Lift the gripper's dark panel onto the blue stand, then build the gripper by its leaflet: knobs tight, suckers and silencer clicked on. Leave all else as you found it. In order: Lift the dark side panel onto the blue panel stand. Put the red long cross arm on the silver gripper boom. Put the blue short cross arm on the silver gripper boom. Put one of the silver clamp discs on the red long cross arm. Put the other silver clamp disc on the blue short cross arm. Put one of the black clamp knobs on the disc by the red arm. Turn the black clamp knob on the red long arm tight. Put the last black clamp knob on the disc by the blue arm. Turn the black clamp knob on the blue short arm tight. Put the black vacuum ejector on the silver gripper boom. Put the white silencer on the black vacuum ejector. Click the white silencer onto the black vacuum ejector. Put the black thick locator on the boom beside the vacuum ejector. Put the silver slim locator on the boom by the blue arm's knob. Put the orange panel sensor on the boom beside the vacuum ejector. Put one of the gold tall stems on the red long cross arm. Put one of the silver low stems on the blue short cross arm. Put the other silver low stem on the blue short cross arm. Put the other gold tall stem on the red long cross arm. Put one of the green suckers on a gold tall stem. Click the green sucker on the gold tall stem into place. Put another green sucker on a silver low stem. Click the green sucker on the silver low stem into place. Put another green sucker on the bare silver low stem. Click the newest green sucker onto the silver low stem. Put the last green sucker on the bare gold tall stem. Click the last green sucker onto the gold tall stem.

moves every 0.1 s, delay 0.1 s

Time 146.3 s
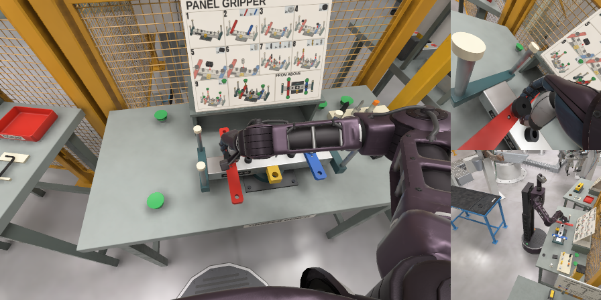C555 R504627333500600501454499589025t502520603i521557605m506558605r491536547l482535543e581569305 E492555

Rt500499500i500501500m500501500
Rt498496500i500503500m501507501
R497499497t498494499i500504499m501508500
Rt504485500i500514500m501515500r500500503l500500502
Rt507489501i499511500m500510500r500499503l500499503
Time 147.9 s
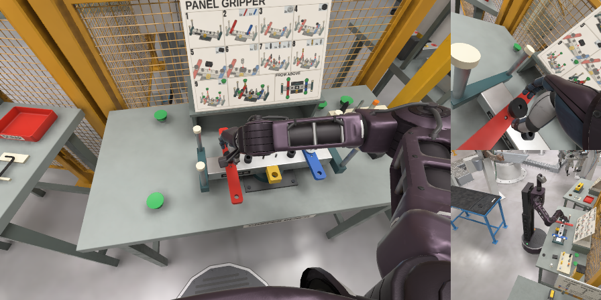C555 R504622333500600501456499590050t512508604i520571605m505571605r491534556l482533549e581568305 E492555

hold
hold
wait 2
R499499499
B500497500
B500487500
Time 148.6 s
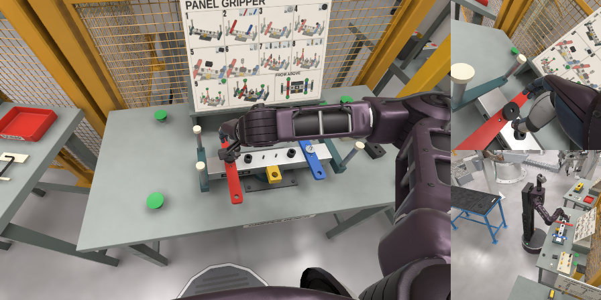C555 R504616333500600500456500590050t512508604i520571605m505571605r491534556l482533549e581563306 E492555

B501473500
R503500500 B501459501
B502450501
B501447501
B501448501
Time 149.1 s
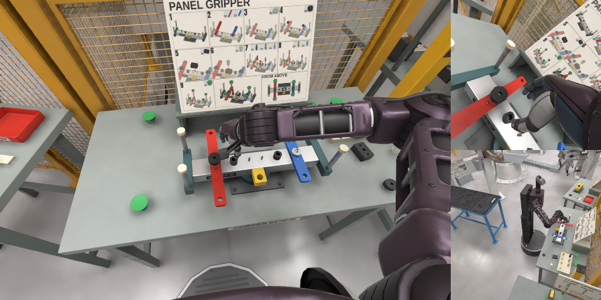C555 R504616333500600501456500590050t512508604i520571605m505571605r491534556l482533549e582563306 E492555

B501453501
B501464500
B501477500
hold
hold
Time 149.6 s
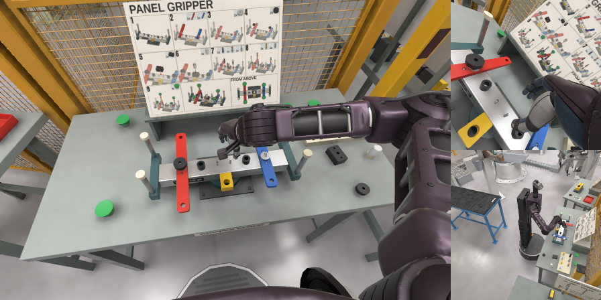C555 R503616333500600500456500590050t512508604i520571605m505571605r491534556l482533549e579563306 E492555

hold
hold
hold
hold
hold
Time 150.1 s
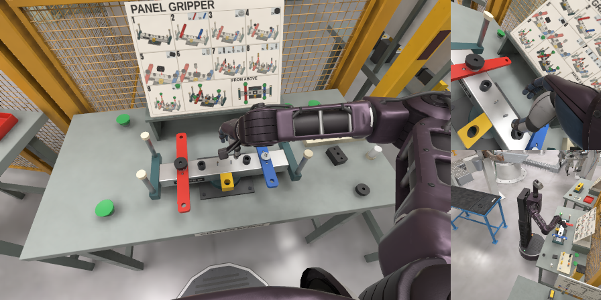C555 R504616333500600501456500590050t512508604i520571605m505571605r491534556l482533549e582563306 E492555

hold
R499499499
R500494499e501494499
R500486499e501486499
R499477499e500477500
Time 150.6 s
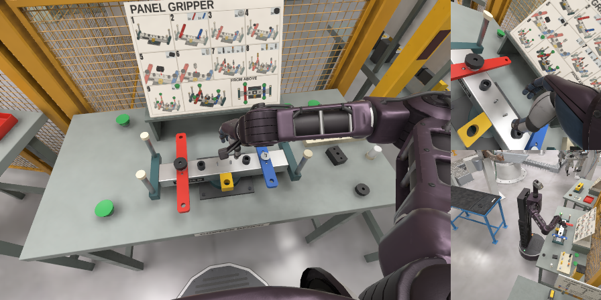C555 R504616333500600500456500590050t512508604i520571605m505571605r491534556l482533549e582563306 E492555

R498472499e501474500
R499469499e501472500
R499472499e501475500
R500477499e501479499
R499478500e500478500
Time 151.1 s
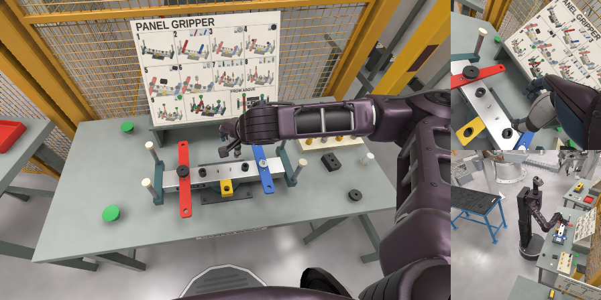C555 R504615333500600501456500590050t512508604i520571605m505571605r491534556l482533549e582561306 E492555

R499479500e500478500
R499483499e499481499
Re499489499
R499498499
hold
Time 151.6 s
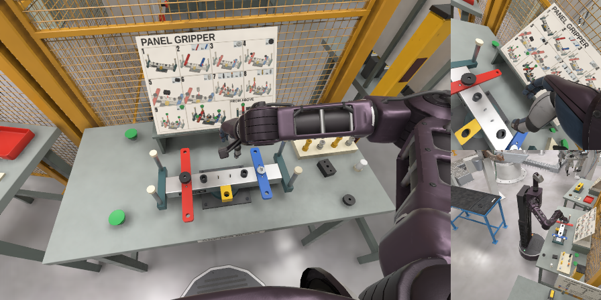C555 R504616333500600501456500590050t512508604i520571605m505571605r491534556l482533549e582563306 E492555

hold
hold
hold
R517498504500496500500t501499500i500501500m500501500
R536499508500491500500
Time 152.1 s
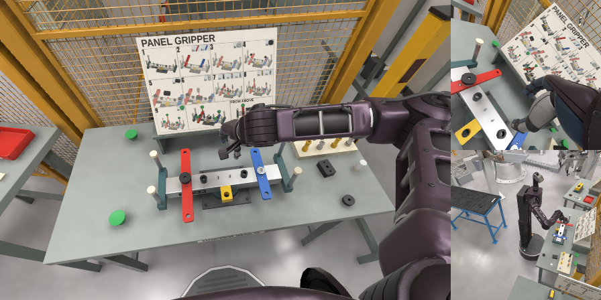C555 R504616333500600500455500590050t512508604i520571605m505571605r491534556l482533549e581563306 E492555

R551505510500488500500
R554512509500487500500
R553517507500487500500
R552518505500487500500
R552519502500487500500
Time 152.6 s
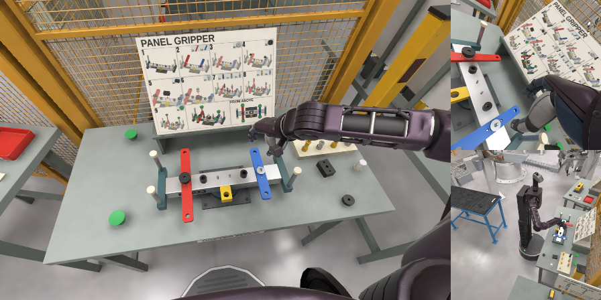C555 R526620338500600500440500580052t513507604i520572605m505571605r491534556l482533549e598559291 E492555

R554519500500486500500e519492472
R553519498500486500500e515493476
R553519496501486500500
R553520492500486499500
R552520489500486499500
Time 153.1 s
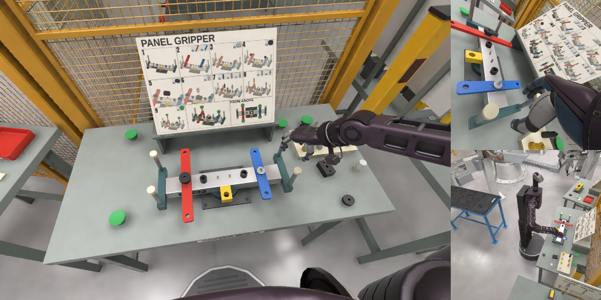C555 R555631337499600500422499563052t513507604i520572605m505571605r491534556l482533549e608557278 E492555

R551520486500486500500
R550520484500486500500
R549520482500486500500
R548520480500486499500
R546522478500486499500
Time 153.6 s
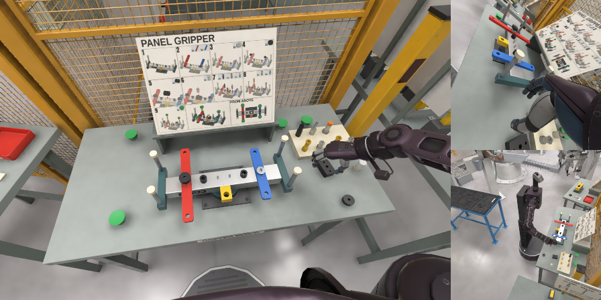C555 R581641330499600500410500543052t513507604i520572605m505571605r491534556l482533549e611559270 E492555

R544524476500487500500
R542527476500488500500
R538532477500489499500
R528537482500491499500
R517540487500494499500
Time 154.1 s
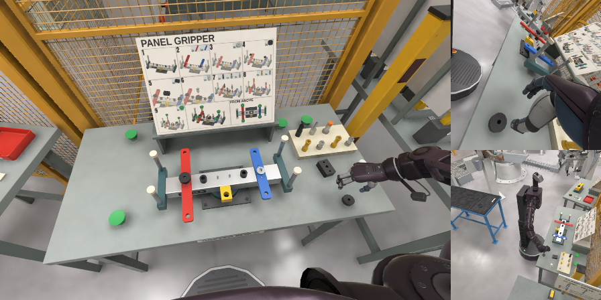C555 R602655319500600500403500524052t513507604i520572605m505571605r491534556l482533549e610565270 E492555

R507528493
R501512497500499499500
R499501499
hold
hold
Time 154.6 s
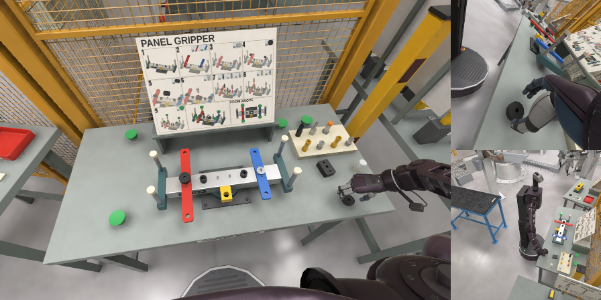C555 R605664317500600500402500520052t513507604i520572605m505571605r491534556l482533549e606574274 E492555

R500511501t500506500i500494500m500495500e493517501
R500522501e486530504
R500521499t500506500m500495500e486527504
Rt500505500i500495500m500495500
Ri500495500m500495500
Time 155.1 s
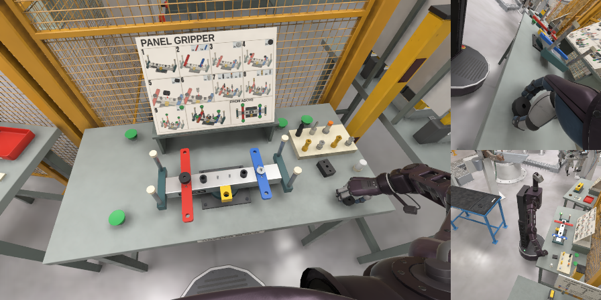C555 R605670317500600500402500520040t513513604i520566605m505566605r491534556l482533549e602582275 E492555

Rt500504500i500495500m500495500
Ri500495500m500495500
Rt500500501i500495500m500495500
Ri499500500m500499500
Rt500508499i499498499m500498499r500500499
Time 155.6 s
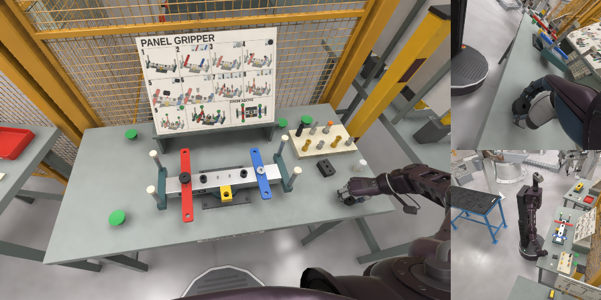C555 R606670317500600500402500520032t513514605i520560605m505559605r491534556l482533549e602582275 E492555

Rt501517497i499496499m500496499r500500497l501500498
Rt501520495i499492498m500493497
Rt501517495
Rt501518495i499489498m500490497r500500498l501500498
Rr500500498
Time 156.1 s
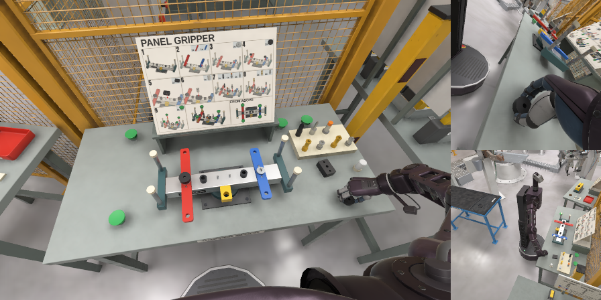C555 R606670317500600500402500520029t513518604i520560605m505560605r491534553l482533547e602582275 E492555

R495489503i499490498r500500498l500500498
R489470509500499500500r500500498l500500498e514478491
R480456518500497499500e516471491
R470456525500495499500r500501498l500501498
R461462530500494500500
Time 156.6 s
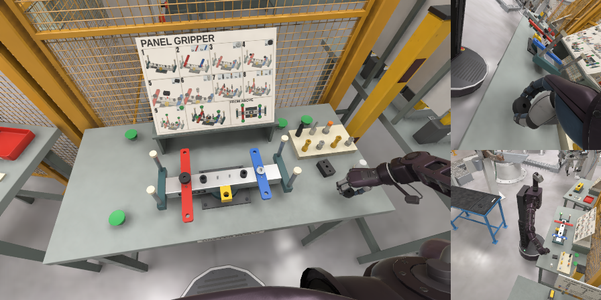C555 R600659322501600500402501518029t513518604i520560605m506560605r492534550l482533545e606575272 E492555

R456469531500494501500
R453471529500493501500m499490497r500501498l500501499
R450473526500493500500
R449474520500493500500
R446475516500493500500
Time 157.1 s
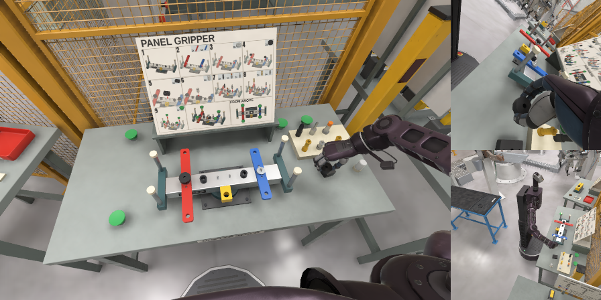C555 R579645335501600500400501507029t513518604i520560605m505560605r492535547l482535543e605570278 E492555

R445475511500493501500
R444475508500493501500e491493516
R443477503501493500500
R443480498501493500500
R442487492500493500500
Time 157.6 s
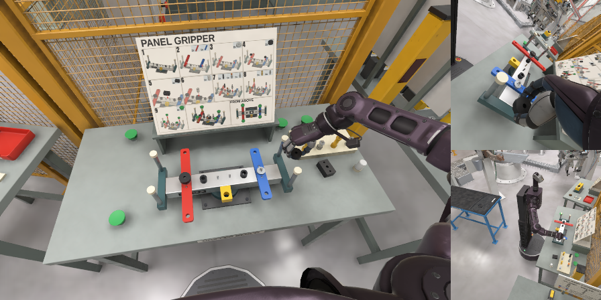C555 R552633340501600500400501495029t513518604i520560605m505560605r492536547l482535543e601568286 E492555

R442497489500493501500
R451514488500494500500
R468531491
R485533494
R495520497500500501500
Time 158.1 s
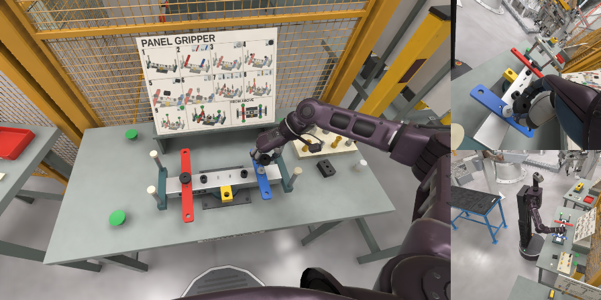C555 R530638336501600500401501486029t513518604i520560605m505560605r492536547l482535543e593572293 E492555

hold
hold
hold
R499503499
R500507498
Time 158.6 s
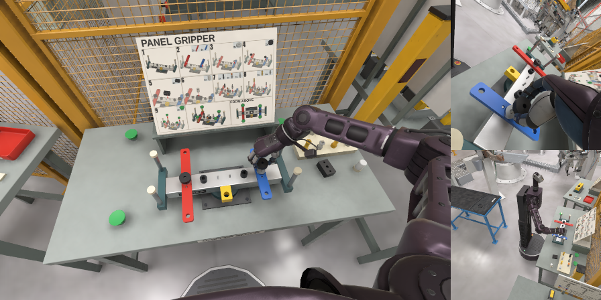C555 R530641335500600500401500486029t513518604i520560605m505560605r492536547l482535543e592575294 E492555

R500509498
R500507498
R499504499
R499502499
hold
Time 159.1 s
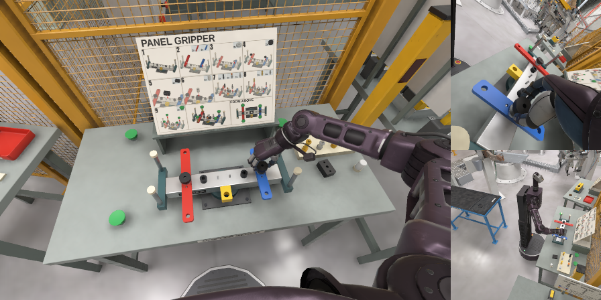C555 R530645335500600500401500486029t513518604i520560605m505560605r492536547l482535543e591577293 E492555

hold
hold
R499498500
hold
R499500500501500501500
R499503499e500499501
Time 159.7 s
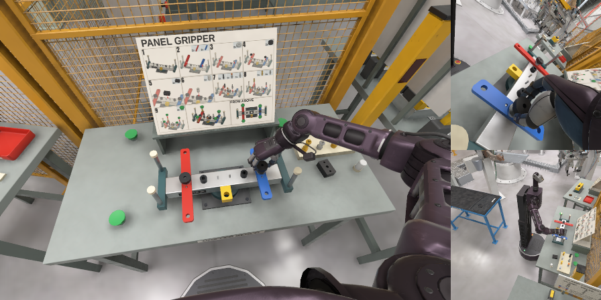C555 R530645335500600500401500486029t513518604i520560605m505560605r492536547l482535543e591577293 E492555

R500503499t500518496r500501499
hold
hold
hold
R499502499
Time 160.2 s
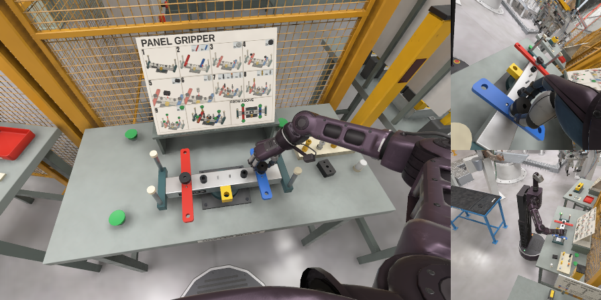C555 R530646335499600501401499486029t512518604i520559605m505560605r492536547l482535543e591576294 E492555

R499505499
hold
hold
hold
R499501501499519499500
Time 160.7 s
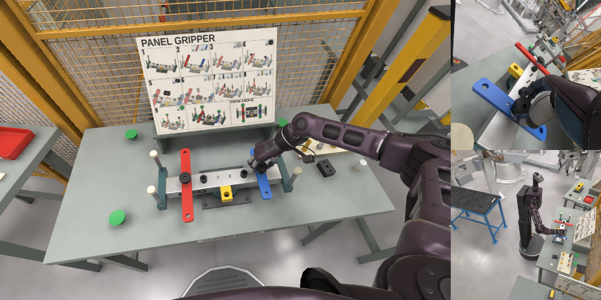C555 R530647335499600501401499486029t512518604i520559605m505560605r492536547l482535543e591577294 E492555

R499501503499538498500
R499501503499546499500
R499501502500544500500
R499501501500543500500e510509482
R499501501500543500500e507525476
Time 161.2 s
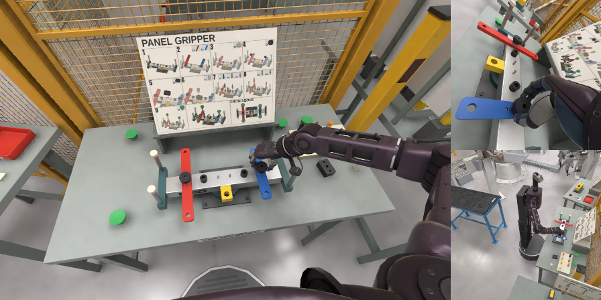C555 R530647336501600499410502544029t513517605i520559605m505559605r492536547l482535543e596574290 E492555

R500501501501546500500
R500501502501549500500
R500500502502546500500
R501500502502530500500
R501500502501512500500
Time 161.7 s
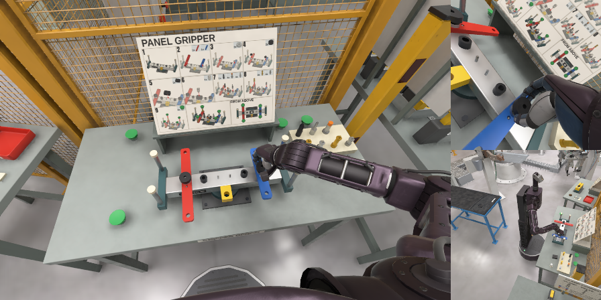C555 R530647336500600499458501591029t512517605i520559605m505559605r492536547l482535543e596587281 E492555

hold
hold
Rt501513497i499495499m500494498
Rt500503500i500499500m500499500
R500500501t500499500i500502500m500502500
Rt500497500i500504500m500504500
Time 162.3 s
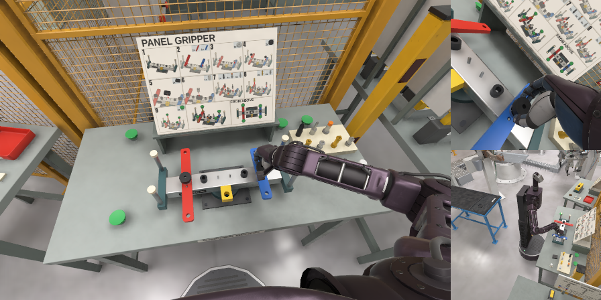C555 R530647336500600500468500595031t513515605i520559605m505559605r492536547l482535543e595589281 E492555

Rt499494500i500507500m500507500r500500501l500500501
Rt499494500i500508500m500507500r500499503l500499503
Rt500496500i500505500
Rt500499500r500498505l501498505
Rt500501500r500500503l500500503
